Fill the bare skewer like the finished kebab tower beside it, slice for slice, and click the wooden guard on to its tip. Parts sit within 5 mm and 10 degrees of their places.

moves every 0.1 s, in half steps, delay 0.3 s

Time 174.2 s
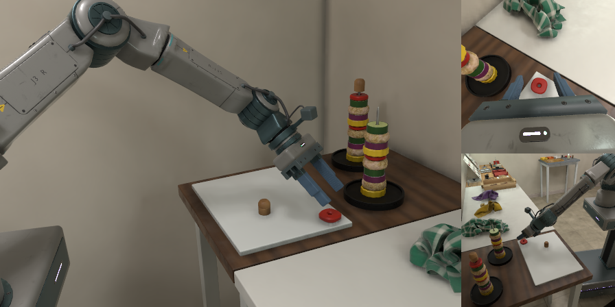C521 R546605459560571463447500415063e442517451

R500520500
R502536501
R502544501500500500497
R500540500
R498528499500500500497
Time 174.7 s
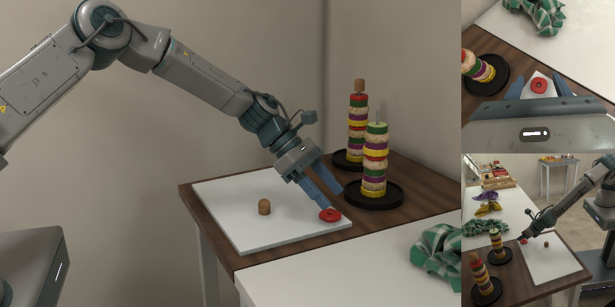C521 R546609460560571462447500415060e443520452

R500512500
R500504500500500500497
hold
R501500498500500500497
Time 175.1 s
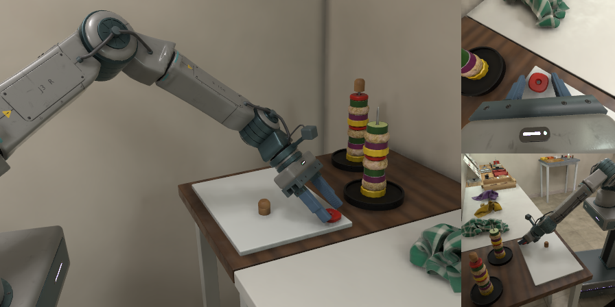C521 R546615460560571462447500415054e444524453

hold
R500500500500500500497
hold
R498498499500500500497
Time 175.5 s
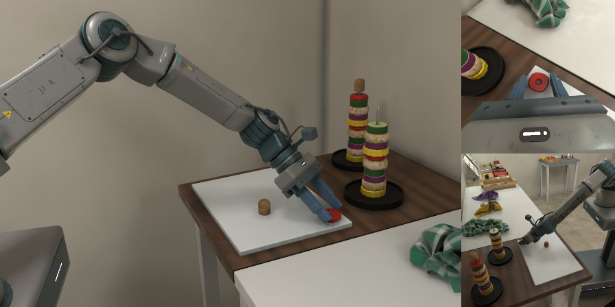C521 R546615460560571462447500415048e444524453

R500494500
R500484500
R502466504
R504444508
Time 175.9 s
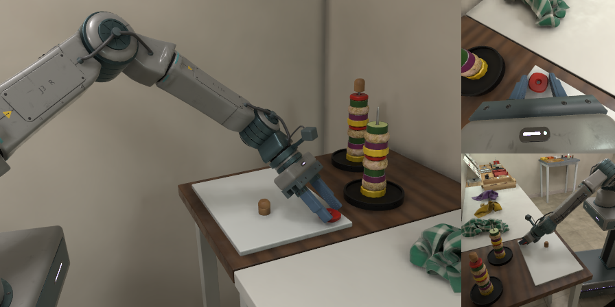C521 R546615460560571462447500415044e444524453

R508426517500492500500
R509416526500478500500e486446478
R513416531500468500500e484442474
R515424532500464500500e489446470
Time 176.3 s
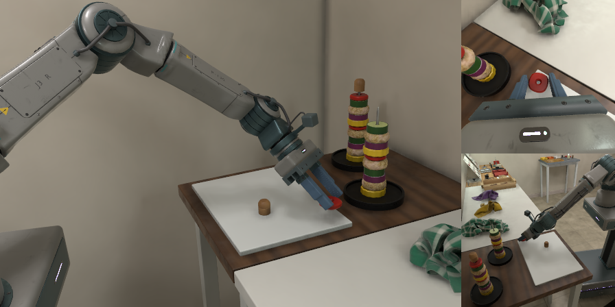C521 R547605462561571464448500414044e443518451

R516434530499464502500e497450466
R517440531500464500500
R518442534500464500500
R518444534502464501500
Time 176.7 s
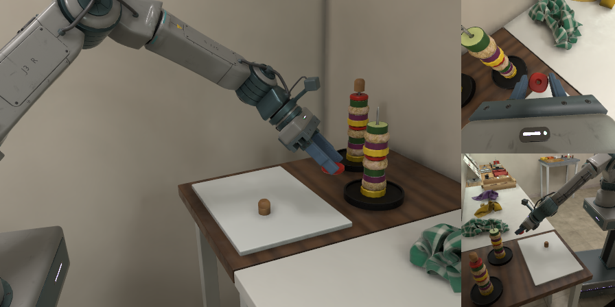C521 R550588468568571479471500404044e441506444

R523440537502464501500
R529436542500464500500
R536436544500470500500
R539442539500480500500
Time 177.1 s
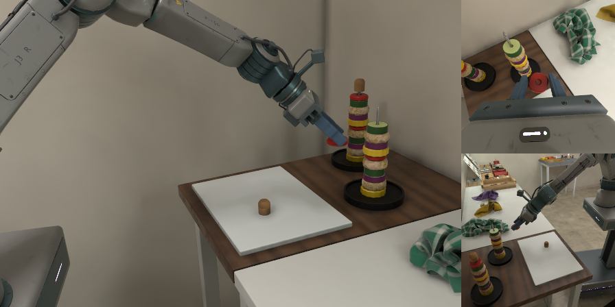C521 R554576475570571498497500400044e443498436

R537454528500488500500
R530472516
R520488506
hold
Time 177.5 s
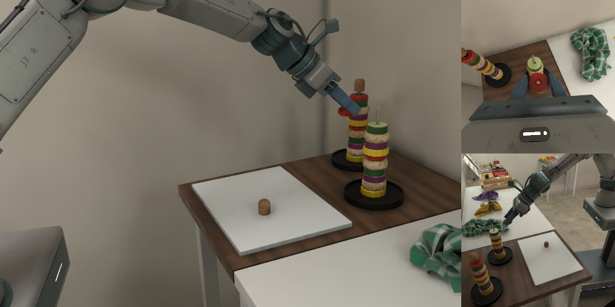C521 R561564483570571509513499401044e451499429

hold
hold
hold
hold
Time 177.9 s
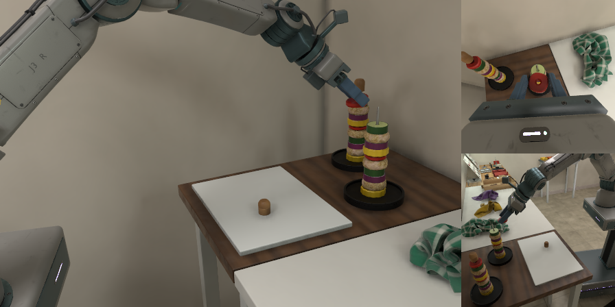C521 R564563484570571509513500401044e453500429

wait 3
R512500503
R525500505
R540502508
R549500509
R545502509
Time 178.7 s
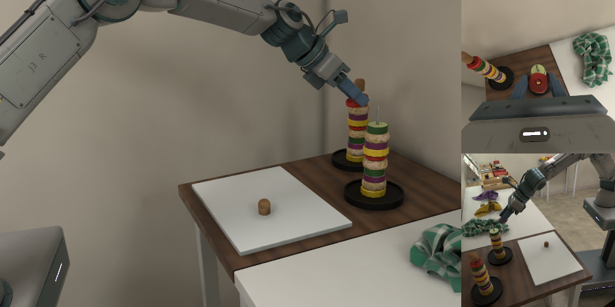C521 R565562485570571509513500401044e455503429

R535504505
R519504504
R508508503
R502514501
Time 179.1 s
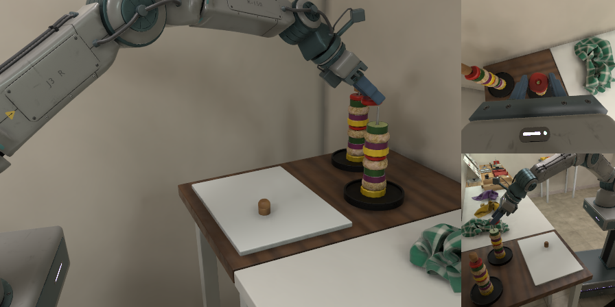C521 R574563487570571509513500401044e463513430

R500522500
R500528500
R500530500
R499532502
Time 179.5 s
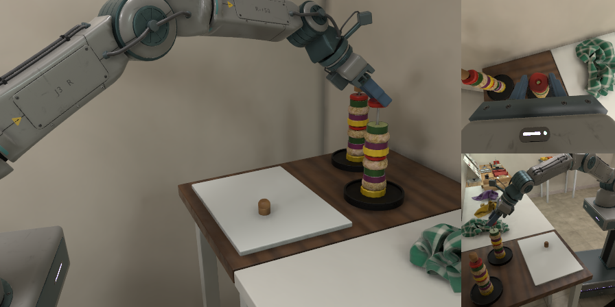C521 R576565487570571509513500401044e464515430

R499530502
R499524502
R499514502
R500508500
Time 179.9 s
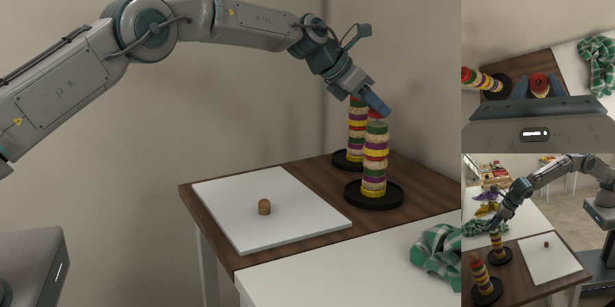C521 R576572487570571509513499401044e464516431

hold
hold
hold
R499500502502500501511
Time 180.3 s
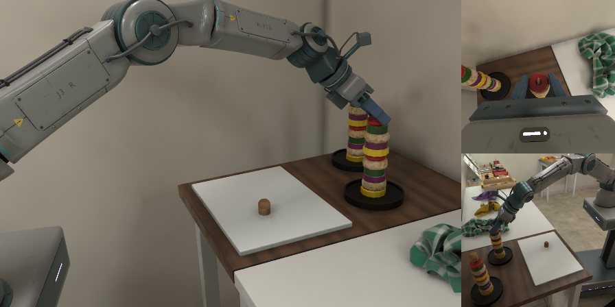C521 R576574487570571509513500401044e464517431

hold
hold
hold
R495500497
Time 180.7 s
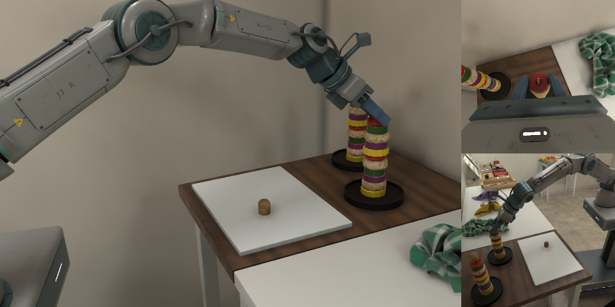C521 R576574487570571509513500401055e464516431

R485498497
R466500494
R442502489
R419512484500502500500e431434516
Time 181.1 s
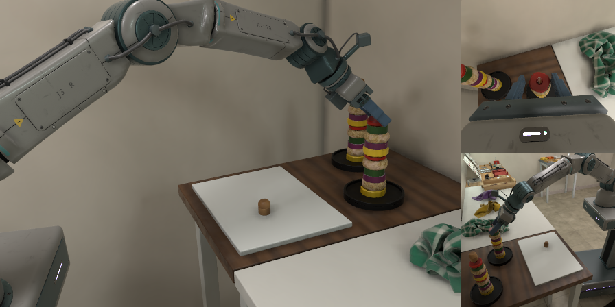C521 R575575487570571510513500401055e463515431

R407520477500504500500
R400530476500512500500
R403536472499524502500
R409540474497532501500
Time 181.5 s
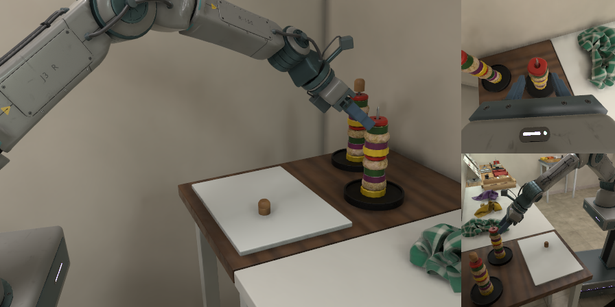C521 R562576484570571509513500401055e450502434

R418540475498538499500
R423540474500538500500
R425542475500538500500
R425548475497538501500e445528545
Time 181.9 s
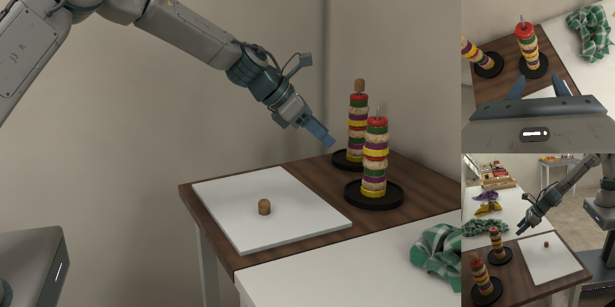C521 R543584479571571497496500400055e433499443

R422554476497538501500
R425556478500534500500
R435552478500524500500
R451544483500514500500
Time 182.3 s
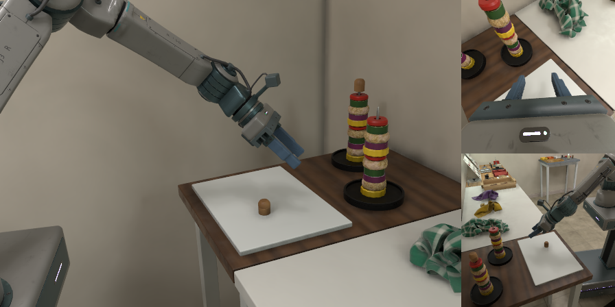C521 R527593474567571478469500405055e421504452

R468532490
R483518496499502502500
hold
R498502499
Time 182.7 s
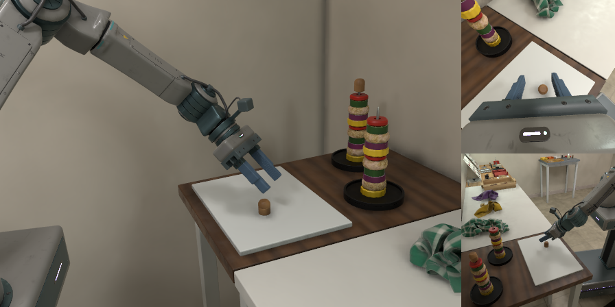C521 R514603470563571468455501411055e415508456

hold
hold
R502508501500500500485
R502518501
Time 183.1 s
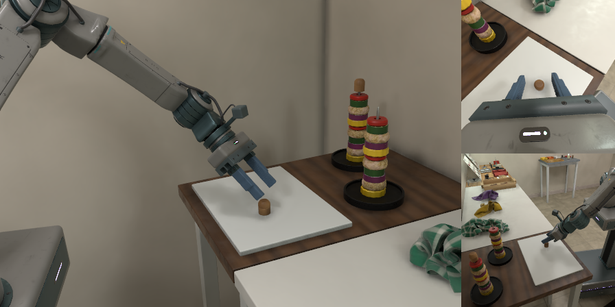C521 R513605469563571467454500411055e415508456

R500532500
R499540497
R499536497
R500524500
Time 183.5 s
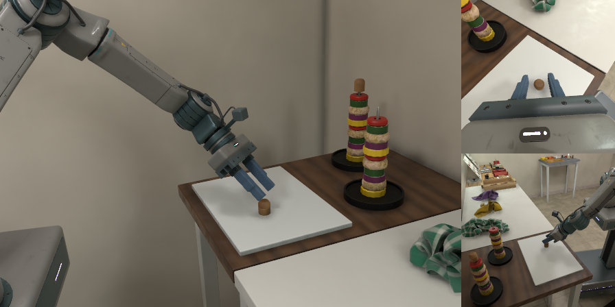C521 R513607470563571467454500411040e416511458

R499510502
R500504500
hold
hold
